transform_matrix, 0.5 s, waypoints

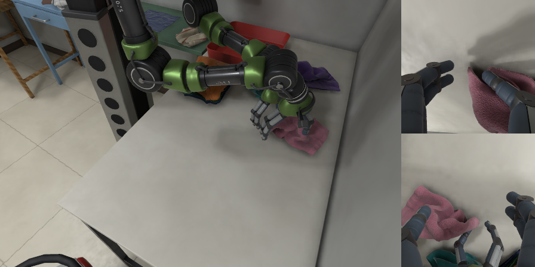R 539 -218 112, 0 0 -100, -95 -30 0, 112, tips 0 -66 146, 12 64 147, -12 64 146. L 485 -112 32, -10 -30 -95, 81 53 -25, 42, tips 0 30 145, 12 -29 147, -12 -29 147. Base. Camera 398 -743 659, -15 64 -76, 97 23 0
right matrix: 0.300 -0.954 0.003 0.539 -0.954 -0.300 0.000 -0.218 0.001 -0.003 -1.000 0.112; gripper: 0.112; thumb: 0.000 -0.066 0.146; index: 0.012 0.064 0.147; middle: -0.012 0.064 0.146
left matrix: -0.582 0.807 -0.103 0.485 0.792 0.534 -0.296 -0.112 -0.184 -0.254 -0.950 0.032; gripper: 0.042; thumb: 0.000 0.030 0.145; index: 0.012 -0.029 0.147; middle: -0.012 -0.029 0.147
base: 0.000 0.000 0.000

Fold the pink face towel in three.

right matrix: 0.300 -0.954 0.003 0.538 -0.954 -0.300 0.000 -0.218 0.001 -0.002 -1.000 0.112; middle: -0.012 0.064 0.147
left matrix: -0.699 0.706 -0.116 0.489 0.714 0.677 -0.181 -0.118 -0.049 -0.209 -0.977 0.030; gripper: 0.041
